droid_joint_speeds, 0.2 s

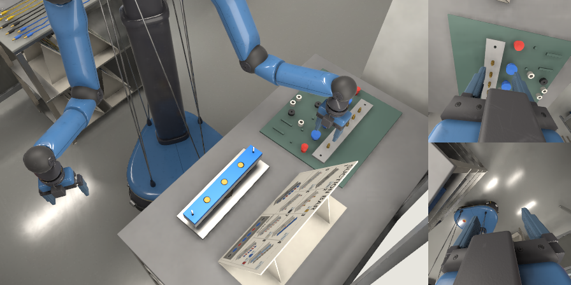R joints 24 9 105 0 -114 -24, 445 -378 115, 0 0 -100, 0 -100 0, 94. L joints 37 20 88 0 -108 -95, 457 496 103, 0 0 -100, -85 -53 0, 60. Torso joints 713. Base. Camera 1078 -38 1207, -53 12 -84, 27 96 -4

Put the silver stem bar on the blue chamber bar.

[0.00, 0.00, 0.00, 0.00, 0.00, 0.00, 0.00, 0.48, 0.22, -0.34, 0.00, 0.12, -0.48, 0.36, 0.000, 0.000, 0.000, 0.00]
